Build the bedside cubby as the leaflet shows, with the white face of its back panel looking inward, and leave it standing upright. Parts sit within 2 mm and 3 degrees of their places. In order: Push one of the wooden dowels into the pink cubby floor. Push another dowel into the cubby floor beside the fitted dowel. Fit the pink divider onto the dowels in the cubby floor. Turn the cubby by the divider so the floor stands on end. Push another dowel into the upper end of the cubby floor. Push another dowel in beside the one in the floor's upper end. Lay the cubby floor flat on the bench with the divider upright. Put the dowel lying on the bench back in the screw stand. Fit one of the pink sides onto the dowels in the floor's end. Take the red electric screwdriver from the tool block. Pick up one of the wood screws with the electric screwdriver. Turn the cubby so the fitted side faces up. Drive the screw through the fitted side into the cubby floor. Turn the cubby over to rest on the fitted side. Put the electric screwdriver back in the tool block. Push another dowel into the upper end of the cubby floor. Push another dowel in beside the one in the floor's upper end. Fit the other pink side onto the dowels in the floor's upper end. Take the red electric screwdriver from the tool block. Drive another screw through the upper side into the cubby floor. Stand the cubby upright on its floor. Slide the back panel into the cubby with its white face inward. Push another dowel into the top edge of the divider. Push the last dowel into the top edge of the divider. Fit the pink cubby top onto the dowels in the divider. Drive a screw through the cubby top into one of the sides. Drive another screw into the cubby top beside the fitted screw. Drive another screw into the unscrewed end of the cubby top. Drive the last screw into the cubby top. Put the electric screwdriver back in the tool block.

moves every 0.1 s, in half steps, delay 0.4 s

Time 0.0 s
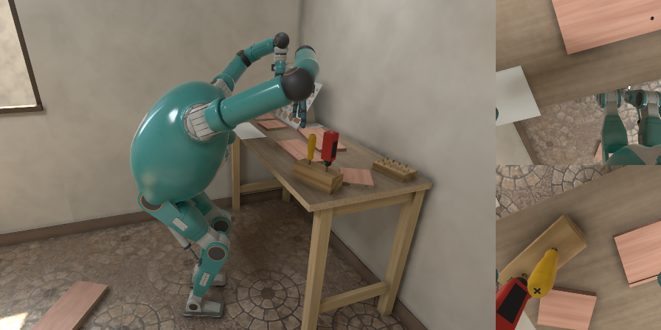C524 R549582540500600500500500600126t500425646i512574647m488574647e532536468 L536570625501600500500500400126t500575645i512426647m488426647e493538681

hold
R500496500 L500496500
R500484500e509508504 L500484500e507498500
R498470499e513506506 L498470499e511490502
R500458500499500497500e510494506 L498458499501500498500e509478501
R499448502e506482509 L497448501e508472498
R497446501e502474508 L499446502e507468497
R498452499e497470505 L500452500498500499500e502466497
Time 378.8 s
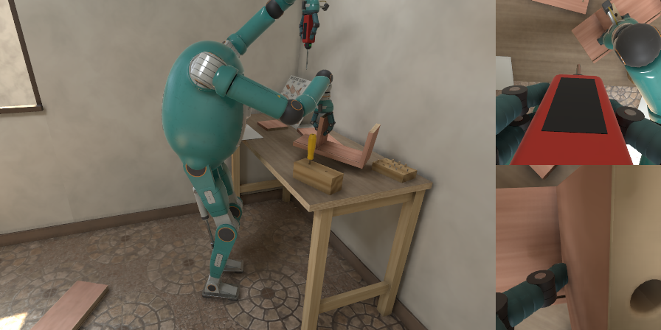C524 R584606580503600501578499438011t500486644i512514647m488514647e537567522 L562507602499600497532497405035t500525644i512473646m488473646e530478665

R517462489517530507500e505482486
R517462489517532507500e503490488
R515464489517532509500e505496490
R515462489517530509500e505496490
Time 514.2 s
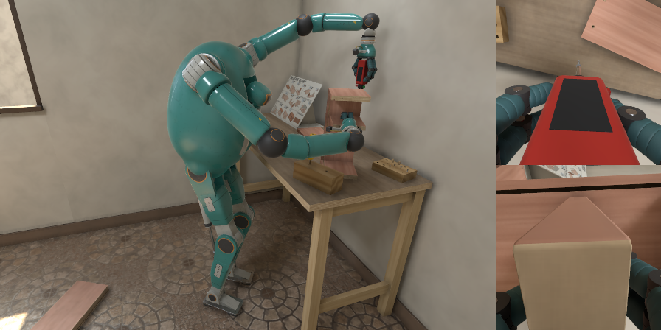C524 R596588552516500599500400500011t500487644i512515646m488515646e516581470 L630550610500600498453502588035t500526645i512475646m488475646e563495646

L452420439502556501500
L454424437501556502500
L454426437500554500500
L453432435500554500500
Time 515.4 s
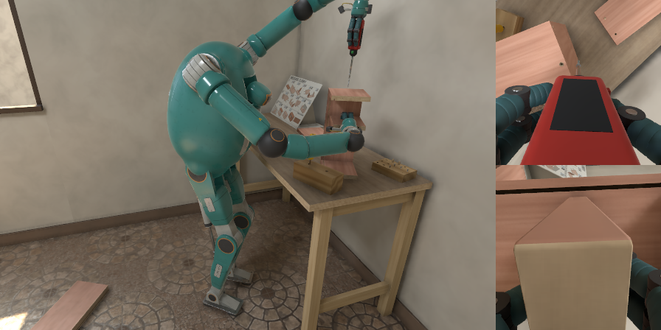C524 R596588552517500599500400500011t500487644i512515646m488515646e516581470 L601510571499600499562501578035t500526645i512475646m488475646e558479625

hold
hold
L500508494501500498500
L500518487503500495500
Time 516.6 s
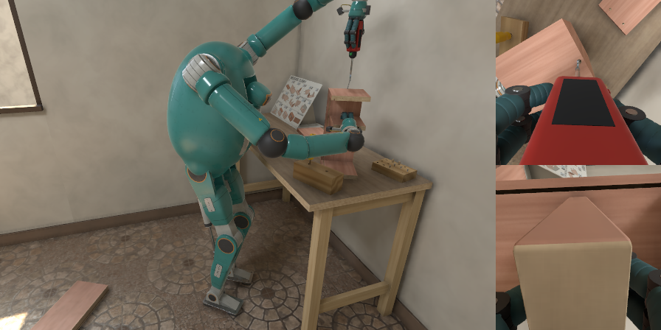C524 R596588552517500599500400500011t500487644i512515646m488515646e516581470 L600513567501600500566500575035t500527645i512475646m488475645e558479624

hold
hold
hold
hold
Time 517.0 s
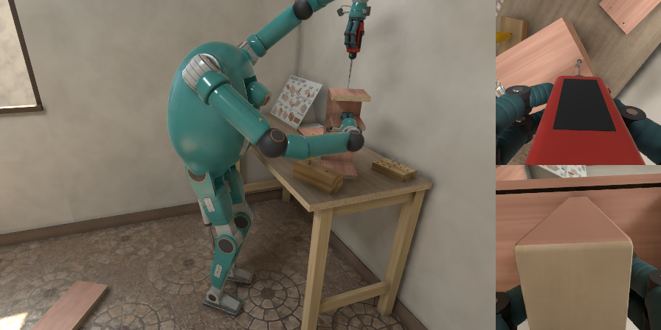C524 R596588552516500599500400500011t500487644i512515646m488515646e516581470 L601514567500600500566500575035t500527645i512475646m488475645e559480624

L499498498
hold
L499498498
hold
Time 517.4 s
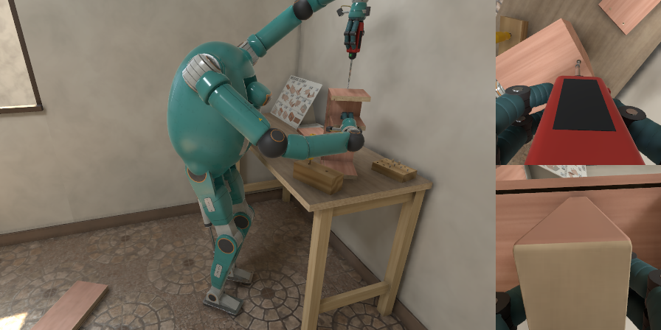C524 R596588552517500599500400500011t500487644i512515646m488515646e516581470 L600513567501600500566499575035t500527645i512475646m488475645e559480624

hold
hold
L500498500
hold
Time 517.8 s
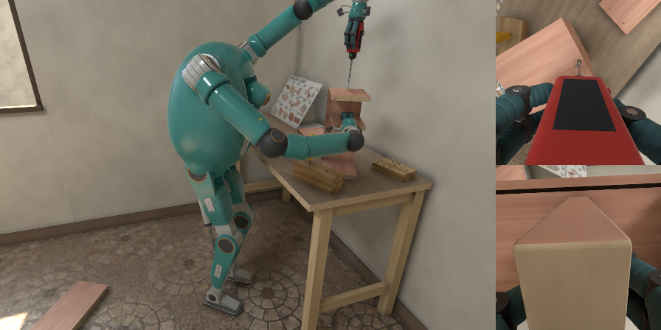C524 R596588552517500599500400500011t500487644i512515646m488515646e516581470 L600513567501600500566499575035t500527645i512475646m488475645e559480624

L499502502
L498508501
Ri500462477 L500510500
L500510500
L500510500
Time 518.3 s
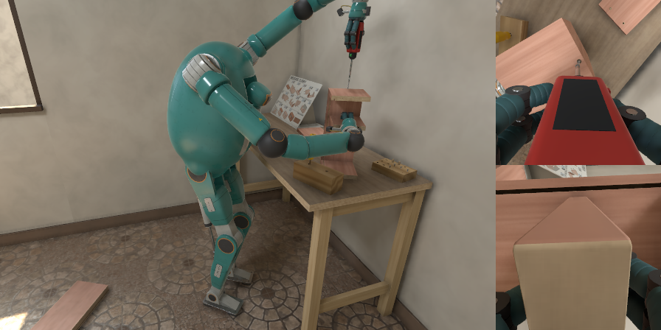C524 R596588552517500599500400500011t500487644i512515646m488515646e516581470 L600513567501600500566499575035t500527645i512475646m488475645e559480624

L500510500
L500510500
L498510499
R500500500 L500498500
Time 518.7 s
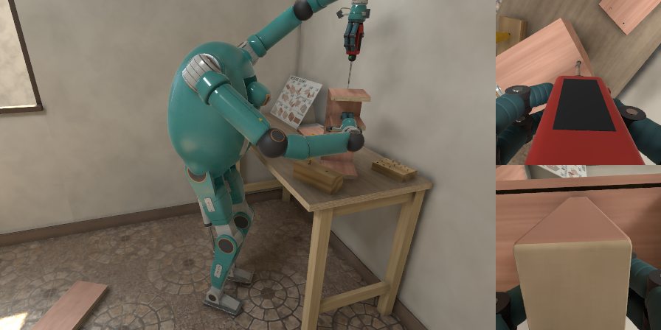C524 R596588552517500599500400500011t500487644i512515646m488515646e516581470 L600516567501600500566499575035t500527645i512475646m488475645e559480626

L502498499
hold
hold
Lt500455475
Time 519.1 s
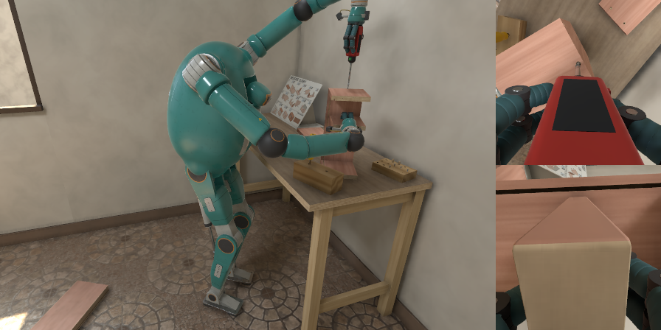C524 R596588552517500599500400500011t500487644i512515646m488515646e516581470 L600517567501600500566499575035t500527645i512475646m488475645e559481626

hold
hold
L498484499
L497468497
L497464497
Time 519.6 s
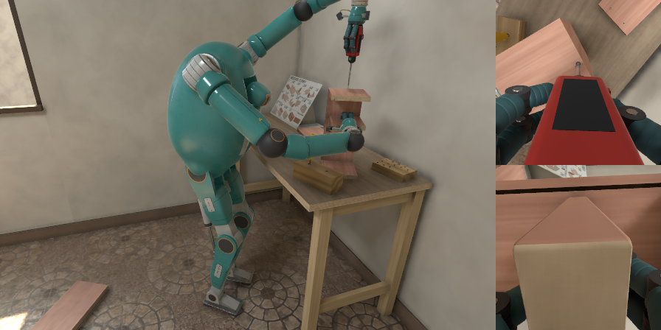C524 R596588552517500599500400500011t500487644i512515646m488515646e516581470 L601517567501600500566499575035t500527645i512475646m488475645e559481626

L500474500
L500484500
hold
L500498500
